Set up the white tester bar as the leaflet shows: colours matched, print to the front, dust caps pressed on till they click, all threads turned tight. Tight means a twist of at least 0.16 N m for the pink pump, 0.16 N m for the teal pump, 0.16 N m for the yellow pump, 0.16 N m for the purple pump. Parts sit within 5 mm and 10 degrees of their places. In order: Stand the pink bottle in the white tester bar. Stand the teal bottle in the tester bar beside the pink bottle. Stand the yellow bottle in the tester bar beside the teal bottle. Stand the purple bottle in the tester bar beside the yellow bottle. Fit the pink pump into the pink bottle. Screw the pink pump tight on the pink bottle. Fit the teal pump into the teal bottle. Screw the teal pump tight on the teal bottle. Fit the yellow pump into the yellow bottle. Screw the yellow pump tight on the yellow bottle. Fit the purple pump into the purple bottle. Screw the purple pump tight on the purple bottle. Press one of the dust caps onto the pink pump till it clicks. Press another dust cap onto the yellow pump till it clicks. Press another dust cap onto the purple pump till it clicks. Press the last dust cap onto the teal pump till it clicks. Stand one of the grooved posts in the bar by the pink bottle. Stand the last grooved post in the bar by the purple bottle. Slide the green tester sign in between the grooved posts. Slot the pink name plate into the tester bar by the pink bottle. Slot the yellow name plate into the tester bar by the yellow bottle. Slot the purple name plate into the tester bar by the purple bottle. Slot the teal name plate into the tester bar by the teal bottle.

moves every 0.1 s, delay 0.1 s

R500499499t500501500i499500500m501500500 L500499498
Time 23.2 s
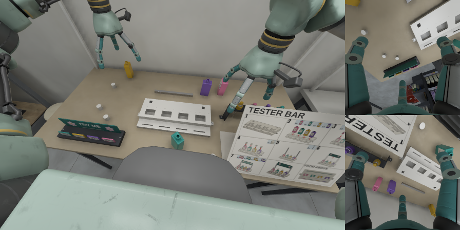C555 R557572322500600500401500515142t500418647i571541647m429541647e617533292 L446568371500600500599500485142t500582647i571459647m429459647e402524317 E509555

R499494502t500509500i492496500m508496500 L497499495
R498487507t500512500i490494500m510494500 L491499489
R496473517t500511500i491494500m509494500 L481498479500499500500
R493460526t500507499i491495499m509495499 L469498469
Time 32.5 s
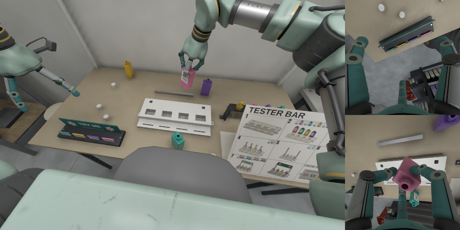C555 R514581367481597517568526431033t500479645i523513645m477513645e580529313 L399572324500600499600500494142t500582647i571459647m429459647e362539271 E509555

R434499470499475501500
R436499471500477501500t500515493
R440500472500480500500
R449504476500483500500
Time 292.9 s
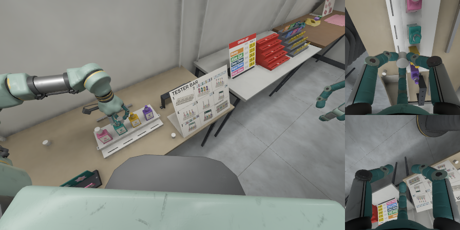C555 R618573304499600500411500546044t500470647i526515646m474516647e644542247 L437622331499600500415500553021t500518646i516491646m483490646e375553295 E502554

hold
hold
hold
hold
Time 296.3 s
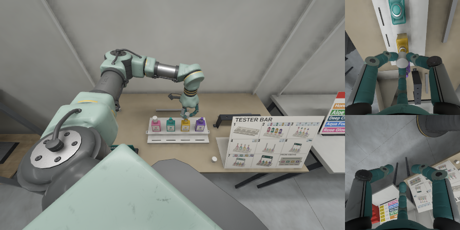C550 R639574221500600500454500589044t500470647i526515646m474516647e627543158 L520628358499600500462500592021t500517646i516491646m483490646e451557357 E538550

L499499499
hold
hold
L497502500499500500500
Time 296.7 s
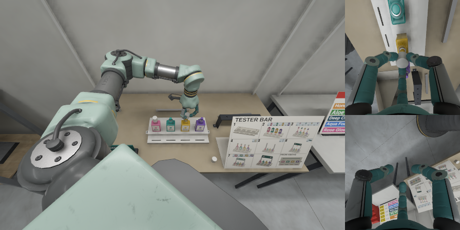C550 R639574221500600500454500589044t500470647i526515646m474516647e627543158 L520628358499600501462499592021t500517646i516491646m483490646e451557357 E538550

L497504501499500501500
L497508501
L498509500
L498511499
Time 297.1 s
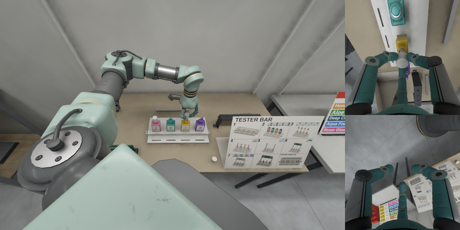C550 R639574221500600500454500589044t500470647i526515646m474516647e627543158 L520629359499600500462500592021t500517646i516491646m483490646e451558357 E538550

L499511499
L499512499
L499512500500500500500
L498510500
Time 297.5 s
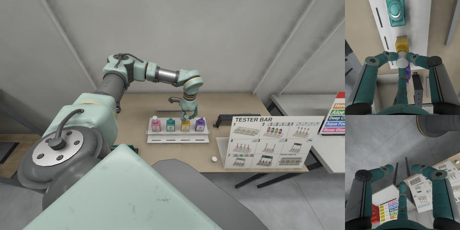C550 R639574221500600500454500589044t500470647i526515646m474516647e627543158 L520634358498600500462500592021t500517646i516491646m483490646e452560357 E538550

L499508500
L498508499
hold
hold
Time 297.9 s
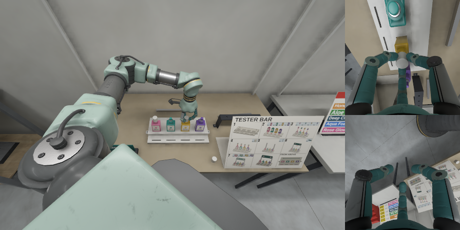C550 R639574222500600500454500589044t500470647i526515646m474516647e627543159 L520636359498600500462499592020t500517645i516491646m484490645e452562357 E538550

L498503500
L498501499
L498498499
L498496499
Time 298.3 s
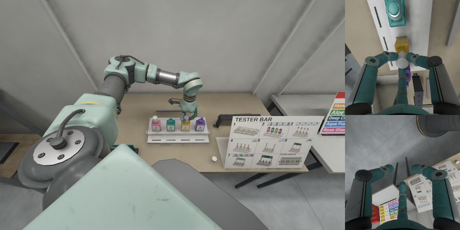C550 R639574222500600500454500589044t500470647i526515646m474516647e627543159 L520636359498600500462500592020t500517645i516491646m484490645e452562357 E538550

hold
hold
hold
hold
